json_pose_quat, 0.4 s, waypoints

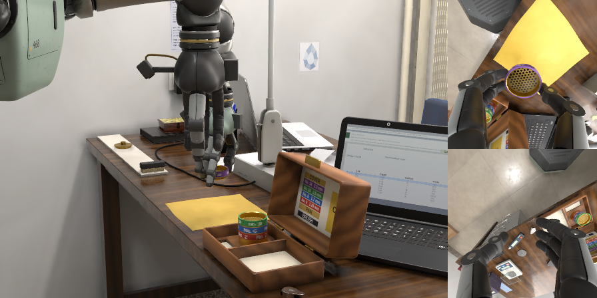R 496 -364 281, 0 -1 -100, 0 100 -1, 46, tips 0 -33 145, 23 31 146, 0 31 146, -23 31 146. L 488 71 118, -1 0 -100, 45 89 0, 50, tips 0 35 145, 23 -32 146, 0 -33 147, -23 -78 145. Base. Camera 610 -1379 529, -7 97 -24, 100 8 0
{"right": {"position": [0.496, -0.364, 0.281], "rotation": [0.001, 0.000, 1.000, -0.003], "gripper": 0.046, "thumb": [0.000, -0.033, 0.145], "index": [0.023, 0.031, 0.146], "middle": [0.000, 0.031, 0.146], "ring": [-0.023, 0.031, 0.146]}, "left": {"position": [0.488, 0.071, 0.118], "rotation": [0.003, -0.230, -0.973, -0.002], "gripper": 0.050, "thumb": [0.000, 0.035, 0.145], "index": [0.023, -0.032, 0.146], "middle": [0.000, -0.033, 0.147], "ring": [-0.023, -0.078, 0.145]}, "base": [0.000, 0.000, 0.000]}

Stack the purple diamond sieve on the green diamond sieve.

{"right": {"index": [0.023, 0.031, 0.147], "middle": [0.000, 0.031, 0.147], "ring": [-0.023, 0.031, 0.147]}, "left": {"position": [0.564, -0.059, 0.128], "rotation": [0.000, -0.155, -0.988, -0.004], "gripper": 0.035, "thumb": [0.000, 0.026, 0.143], "index": [0.023, -0.025, 0.145], "middle": [0.000, -0.026, 0.146], "ring": [-0.023, -0.079, 0.144]}}
